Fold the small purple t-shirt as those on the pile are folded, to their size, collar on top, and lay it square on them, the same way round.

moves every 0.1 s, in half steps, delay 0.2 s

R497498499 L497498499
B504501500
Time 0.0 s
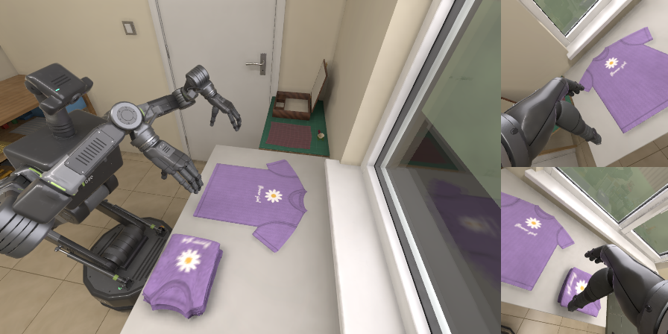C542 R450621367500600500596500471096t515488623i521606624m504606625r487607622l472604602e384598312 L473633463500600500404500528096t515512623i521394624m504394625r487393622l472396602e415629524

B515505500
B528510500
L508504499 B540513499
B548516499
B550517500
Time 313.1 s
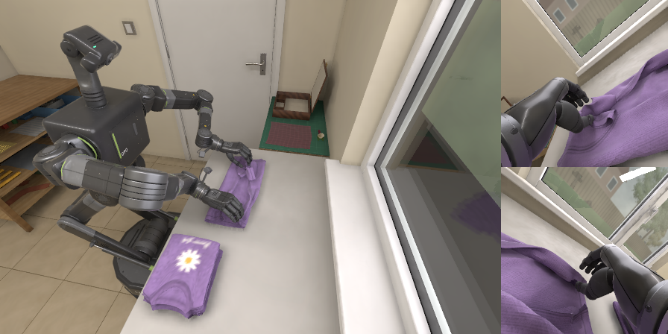C542 R487679380547586480579449466035t515521624i521572625m504571625r487571622l472572609e436599339 L494675449551585488417552519035t515479624i521428625m504429625r487430622l471429609e436638537

R489496500509494520500 L489494500504500520500m500501500
R488494499509494520500 L487494499504500520500t500499500i500501500
R487492499507494521500 L483494501504500520500
R486492502507496521500 L481496502505500522500e510478498
R486494502506496519500 L480496504506500519500
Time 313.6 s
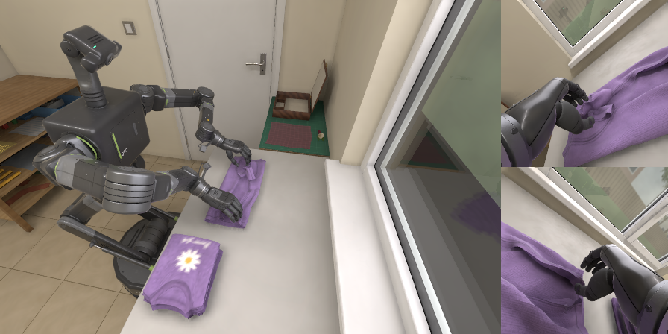C542 R484678380531594489589467468034t515522624i521571625m504572626r487572621l472574609e432593333 L491674449534594492409535521034t515478624i521428625m504428625r488428621l472426609e439634537

R486492502508494518500 L483496505506500519500
R486490502507494516500 L485494505504500520500
R487486501505494515500e485486485 L486490502504500518500
R490480502505494515500e485490480 L488484503505500515500
R490474502505496515500e485492480 L489476505504500514500
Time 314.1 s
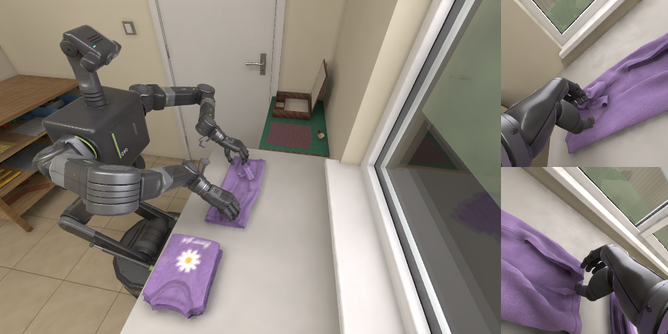C542 R480676381516599495594484471034t515522624i521571625m504572626r487572621l472574609e428589328 L486674450517598496404517522034t515478624i521429625m504428625r488428621l472426609e440629536

R489470505504494514500 L489474505505500515500
R493456505505494511500 L491460504504500514500
R489466505503494512500 L491468504503500512500
R493464505501496508500 L495466504501500508500
R495470504502496505500 L496472502501500508500
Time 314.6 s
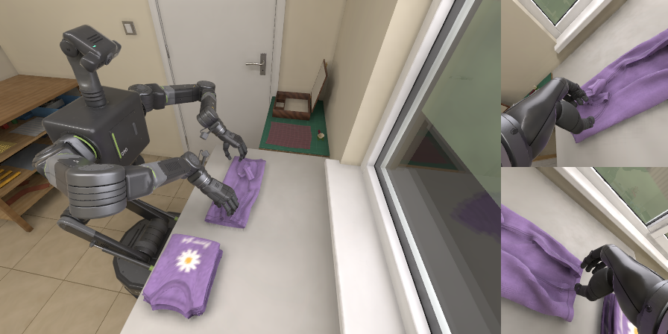C542 R477669383504600499597496475034t515522624i521571625m504572626r487572621l472574609e424585325 L483667452505600499403505523034t515478624i521429625m504429625r488428621l472426609e442625536

R496480502502496504500 L496480502
R498490501
R498494501 L498494501
hold
R497498499
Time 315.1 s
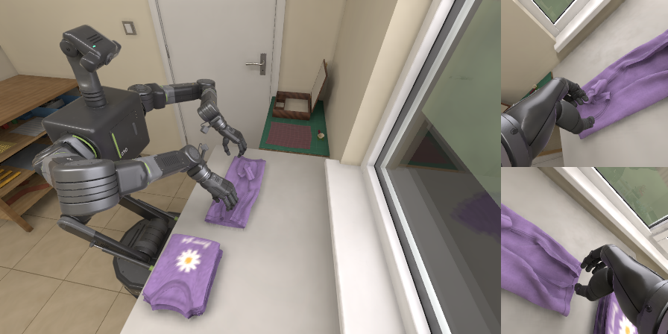C542 R477664384501600500598499478034t515522624i521571625m504572626r487572621l472574609e421581324 L482663452501600500403501523034t515478624i521429625m504429625r488428621l472426609e443622536

hold
hold
hold
R499498498
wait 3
L507498495502500504500
L516498491502500505500
L525500487503500507500
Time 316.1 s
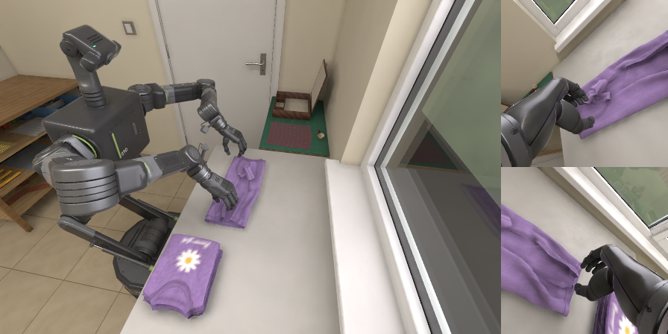C542 R477664383501600500598499478034t515522624i521571625m504572626r487572621l472574609e421581324 L483663452500600500403500523034t515478624i521429625m504429625r488428621l472426609e443622535

L530504484502500510500
L537508484503500512500e522496471
L538512483503500512500e523496468
R497498499 L534514483503500512500
L528518485503500512500
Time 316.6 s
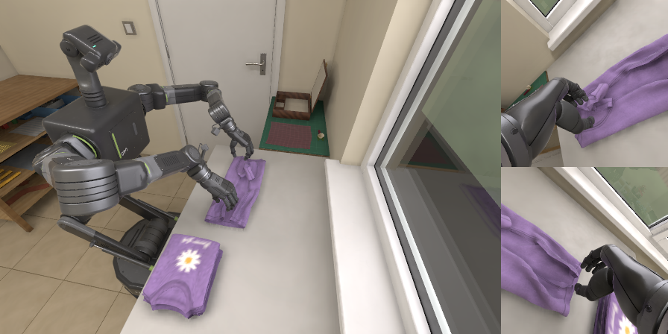C542 R477664383501600500598499478034t515522624i521571625m504572626r487572621l472574609e421581324 L492665449490599503403489522034t515478624i521429625m504429625r488428621l472426609e449621528

L524522490502500510500
L520528491502500510500
L516532491502500510500
L513532494501500508500
L507526497
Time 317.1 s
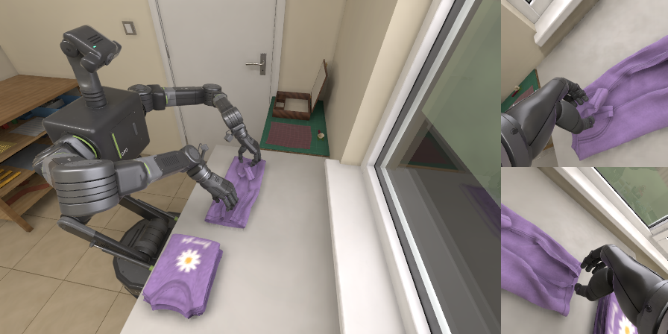C542 R477664383501600500598499478034t515522624i521571625m504572626r487572621l472574609e421581324 L498672446479598505405478522034t515478624i521429625m504429625r488428621l472426609e453624521

L502518499501500502500
L499508498
hold
hold
L498498501
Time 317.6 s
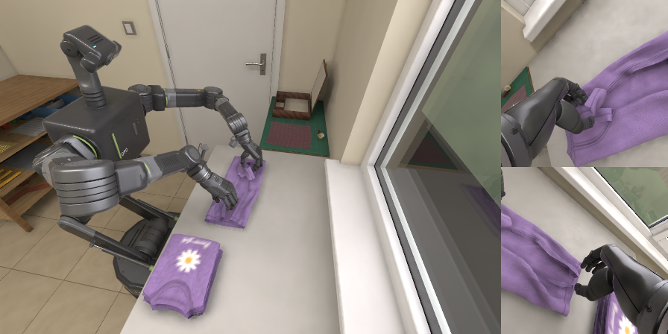C542 R477664383501600500598499478034t515522624i521571625m504572626r487572621l472574609e421581324 L499676445476597506406476522034t515478624i521429625m504429625r488428621l472426609e453626519

hold
hold
hold
L498498501
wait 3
Lt500496500i500504500m500505500r500505500l500506500
hold
Lt500496500i500504500
Lt500496500i500505500m500505500r500505500l500505500
Lt500496500l500505500
Lt500496500i500505500m500505500r500505500l500505500
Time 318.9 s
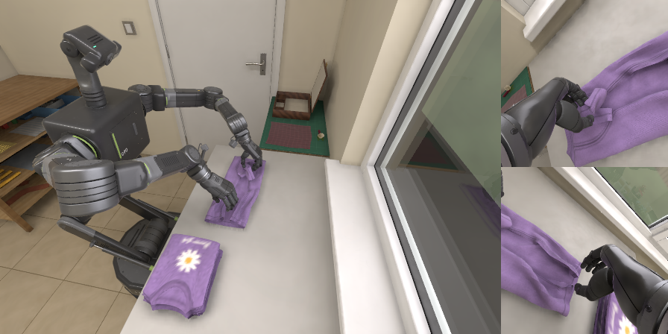C542 R477664383501600500598499478034t515522624i521571625m504572626r487572621l472574609e421581324 L499677445476597506406476522026t515474624i521433625m504433625r488433621l472432609e453626520

Lt500496500i500505500m500505500r500505500l500505500
Lt500496500i500505500m500505500r500505500l500505500
Lt500496500i500505500m500505500r500505500l501505500
Lt499496500i500505500m500505500r500505500l501505500
Lt499496500i500505500m500505500r500505500l500505500
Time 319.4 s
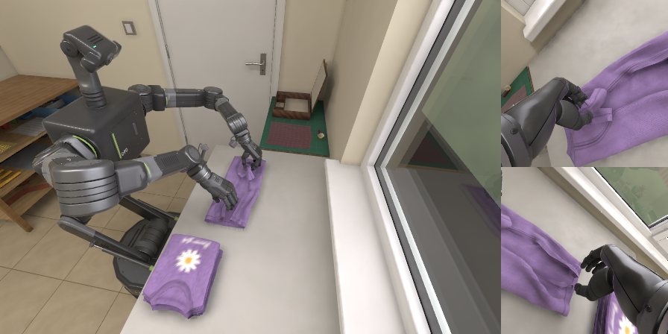C542 R477664383501600500598499478034t515522624i521571625m504572626r487572621l472574609e421581324 L499677445476597506406476522012t516468624i521440625m504441625r488441621l472440609e453626520

Lt500496500i500505500m500505500r500505500l500505500
Lt500495500i500506500m500505500r500505500l500505500
Lt500495500i500506500m500505500r500505500l500505500
Lt500495500i500506499m500505500r500505500l500504500
Lt500494500m500505500r500504500
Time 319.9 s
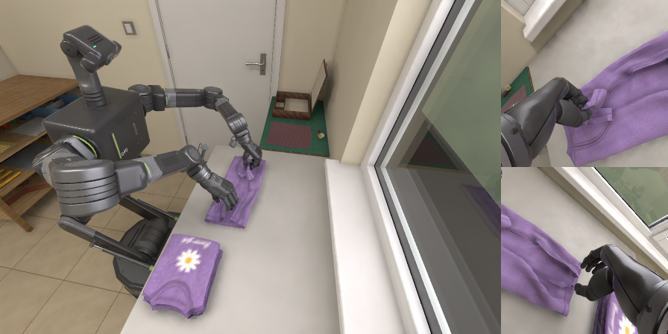C542 R477664383501600500598499478034t515522624i521571625m504572626r487572621l472574609e421581324 L499677445476597506406476522000t515462625i521447626m504449626r488448622l472448609e453626520

Lt500492499i500505498
Lt501487496i499507498m500504498
Lt504469486i498516493m501509494
Lt507455474i497524488m502514492
Lt507452470i497527485m502515491
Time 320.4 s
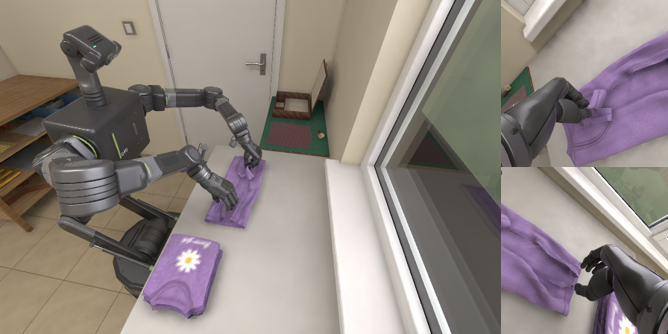C542 R477664383501600500598499478034t515522624i521571625m504572626r487572621l472574609e421581324 L499677445476597506406476522000t514462626i521450625m504451627r488453622l472451609e453626520

hold
hold
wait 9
L494496501498498496500
L490494502499498492500
L484492503495500485500
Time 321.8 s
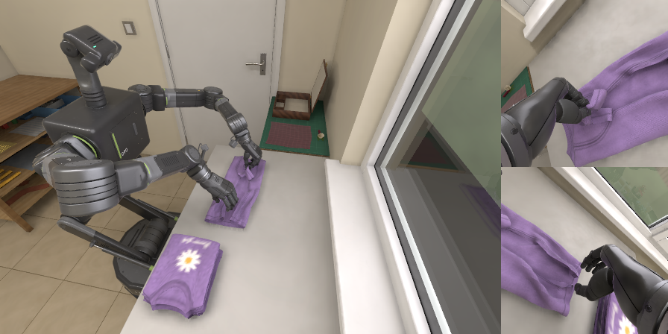C542 R477664383501600500598499478034t515522624i521571625m504572626r487572621l472574609e421581324 L499676445477597505405477522000t514459625i521450626m503452626r488453622l472451609e453626520

L480490504496500480500
L476492504494500476500
L474494505494500472500
L474496505493500470500e479506531
L473498503492500471500
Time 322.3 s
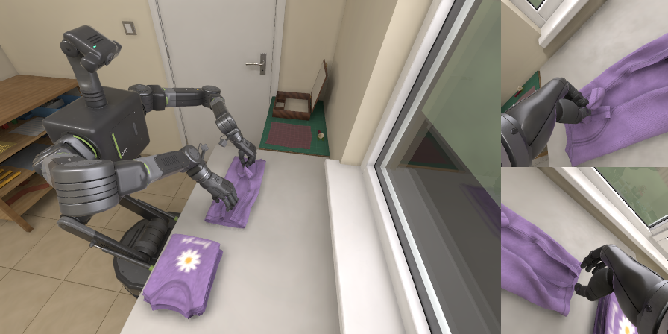C542 R477664383501600500598499478034t515522624i521571625m504572626r487572621l472574609e421581324 L495675446497600501403497522000t514459625i521450626m503452626r488453622l472451609e448628527

L474500505492500471500
L474504505493500470500t507455471
L473506503494500472500
L476510504494500472500
L477510503493500475500
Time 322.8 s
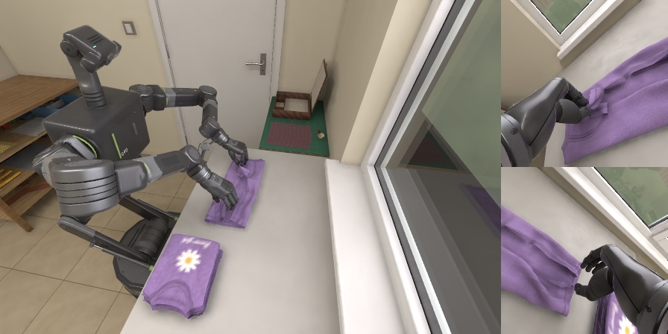C542 R477664383501600500598499478034t515522624i521571625m504572626r487572621l472574609e421582324 L489676447524597495405525521000t514459625i521450626m503452626r488453622l472451609e442632534

L479510503494500476500
L484508503496500482500
L489506500497500488500
L494502501498500495500
hold
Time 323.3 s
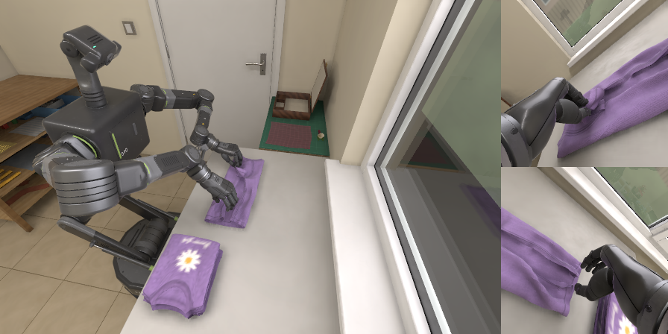C542 R477664383501600500598499478034t515522624i521571625m504572626r487572621l472574609e421582324 L486678448542590491412543520000t514459625i521450626m503452626r488453622l472451609e437638536

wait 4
L499496498
L504490498501500502500
L510482498502500504500e511482495
L518472496502500505500
L525464493502500510500
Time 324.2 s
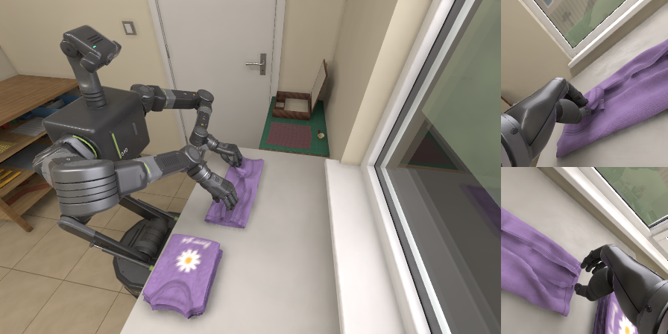C542 R477664383501600500598499478034t515522624i521571625m504572626r487572621l472574609e421582324 L486677448541591491412542520000t514459625i521450626m503452626r488453622l472451609e438637536

L534460492504500514500
L542456490504500514500
L543460490505500515500
L546462491505500517500
L548464490504500518500e528464474
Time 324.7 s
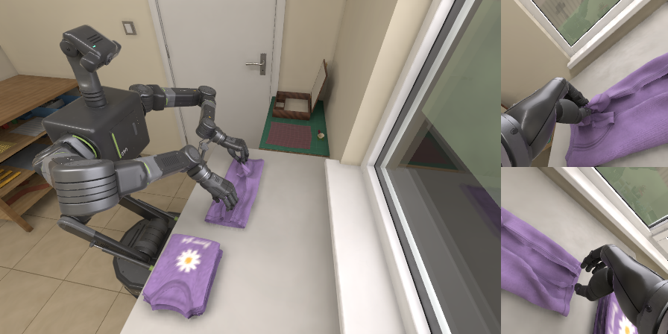C542 R477664383501600500598499478034t515522624i521571625m504572626r487572621l472574609e421581324 L495668446531595493408532521000t514459625i521450626m503452626r488453622l472451609e444629532

L550466489504500520500
L554470489505500522500
L556474488504500520500
L556482488504500520500
L556490488505500522500
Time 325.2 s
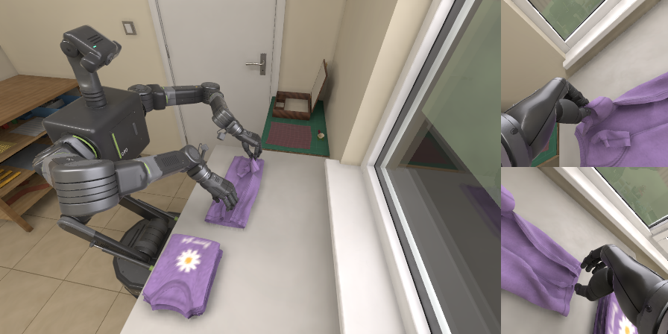C542 R477664383501600500598499478034t515522624i521571625m504572626r487572621l472574609e421581324 L508660444512599497403513522000t514458625i521450626m503452626r488453622l472451609e452621524

L557496490505500522500
L557502490506500519500t507456472
L552506490505500517500
L544508491505500515500
L533508494503500512500
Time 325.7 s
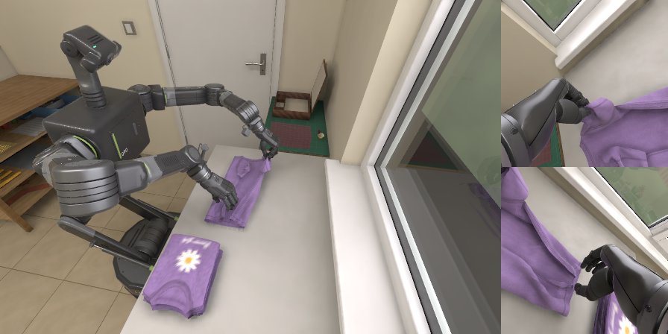C542 R477664383501600500598499478034t515522624i521571625m504572626r487572621l472574609e421581324 L523660441492600502403492522000t514458624i521449626m503452626r488453622l472451609e459618509

L522506495501500508500
L510502498
hold
hold
hold
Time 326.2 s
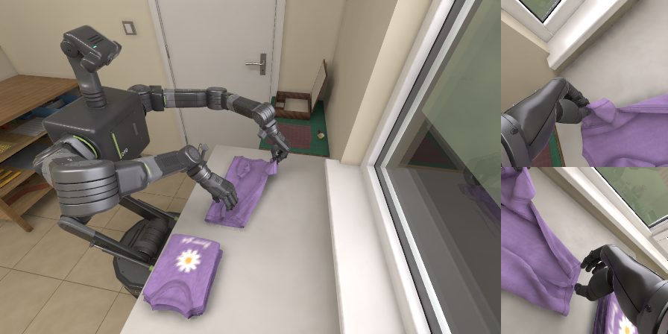C542 R477664383501600500598499478034t515522624i521571625m504572626r487572621l472574609e421581324 L530662440483598504404483522000t514458624i521449626m503452626r488453622l472451609e461618501

hold
hold
L500496500
L502494499
L505490496
L507490495
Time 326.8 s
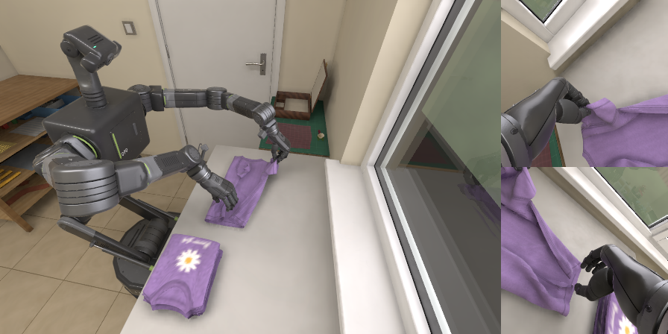C542 R477664383501600500598499478034t515522624i521571625m504572626r487572621l472574609e421581324 L530661440484599504404483522000t514458624i521449626m503452626r488453622l472451609e461618501

L508488492501498502500
L509488491e504486479
L510488493500500500500
L508488494
L505492496
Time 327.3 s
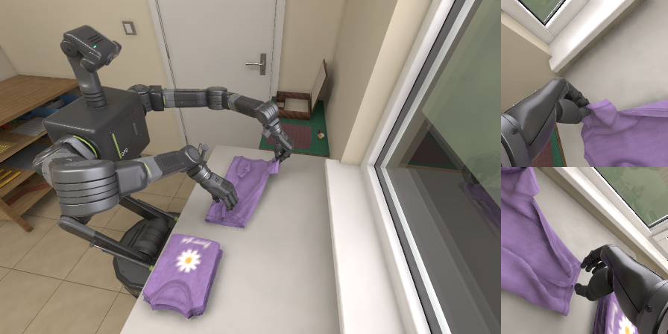C542 R477664383501600500598499478034t515522624i521571625m504572626r487572621l472574609e421581324 L533659438483598504404482522000t514458624i521449626m503452626r488453622l472451609e462615497

L504494498
hold
R498498501
hold
hold
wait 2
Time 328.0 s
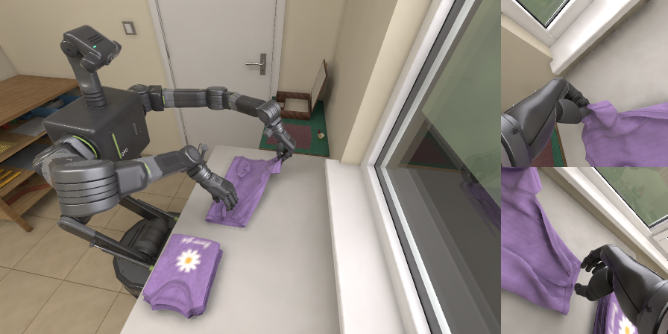C542 R477664383501600500598499478034t515522624i521571625m504572626r487572621l472574609e421581324 L534658437483598504404483522000t514458624i521449626m503452626r488453622l472451609e462615495

L491494504498500496500
L481492506499500492500
L470492511497500488500
L460494513496500486500
L453494517495500483500
L449494518496500480500
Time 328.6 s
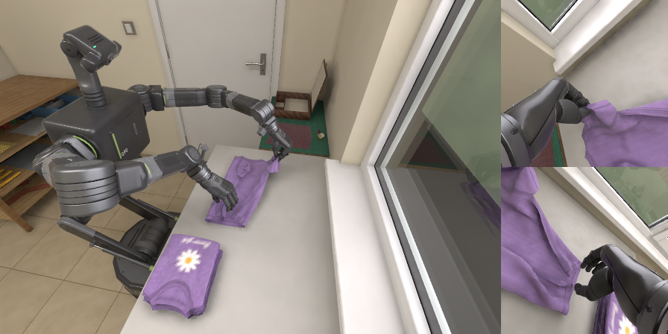C542 R477664383501600500598499478034t515522624i521571625m504572626r487572621l472574609e421581324 L529657439491600502403491522000t514458624i521449626m503452626r488453622l472451609e460616505

L445496518496500480500
L445498518495500478500e474508560
L446502517495500478500e472508556
L446508515496500480500
L444514516496502480500
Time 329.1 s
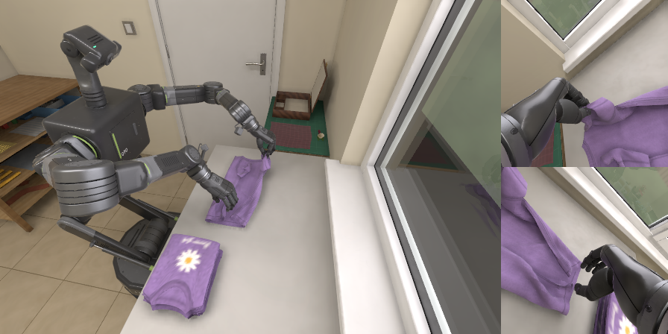C542 R477664383501600500598500478034t515522624i521571625m504572626r487572621l472574609e421582324 L517657443510600498403510522000t514458624i521449626m503452626r488453622l472451609e455619519

L446518515496502480500
L447520514493500479500
L449522514495500478500
L453524512495500478500
L457526510494500476500
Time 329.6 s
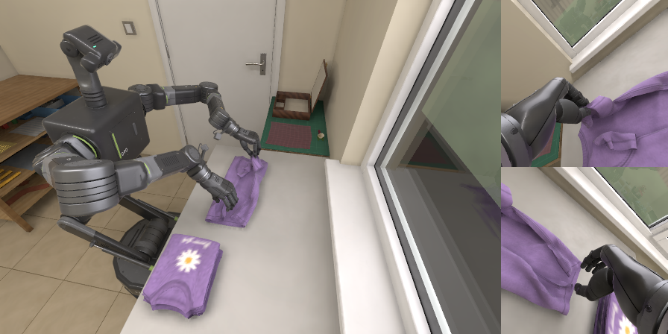C542 R477664383501600500598499478034t515522624i521571625m504572626r487572621l472574609e421582324 L503662447531595493408532521000t514458624i521449626m503452626r488453622l472451609e444626533

L458532510493500475500e470532522
L462534508493500475500e472532517
L467534506495500474500e474536511
L474532505496500476500e477536508
L482524504496500482500
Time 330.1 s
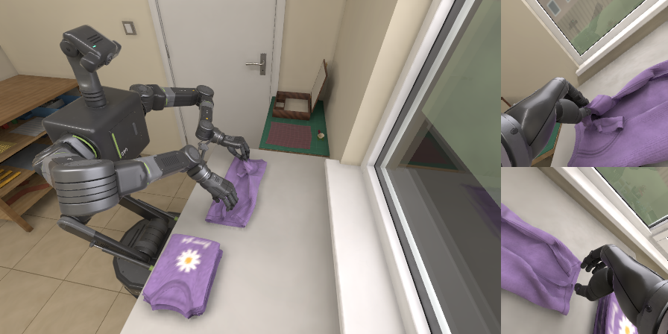C542 R477664383501600500598499478034t515522624i521571625m504572626r487572621l472574609e421582324 L493670449552585488418553519000t514458624i521449626m503452626r488453622l472451609e437635538

L486518502497500488500
L492508501
L496502500499500498500
hold
hold
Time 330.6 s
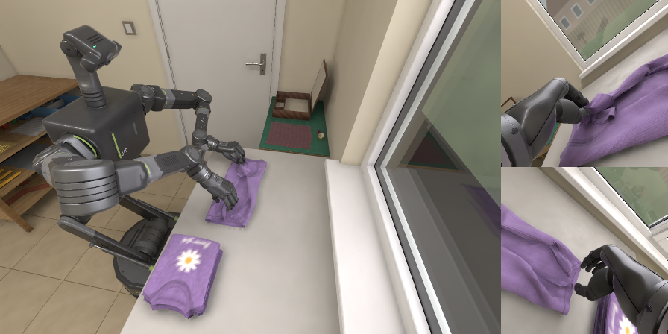C542 R477664383501600500598499478034t515522624i521571625m504572626r487572621l472574609e421582324 L491674450560579486423561518000t514458624i521449626m503452626r488453622l472451609e434639539

hold
L497506499
L496514500
L494518501
L494514501
L496508500
hold
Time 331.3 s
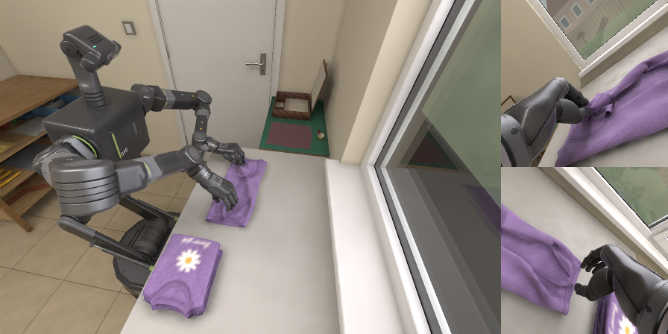C542 R477664383501600500598499478034t515522624i521571625m504572626r487572621l472574609e421582324 L490678450560579486423561518000t514458624i521449626m503452626r488453622l472451609e433641539

hold
hold
L497494499501500502500
L497490499502500505500t506465480i498520490m502508494r499496501l499496501
L497488499503500512500t502491494i499500498m501493498r499485502l498489501
L496488500505500515500t501515499i500484500m500480499r499477500l499478501
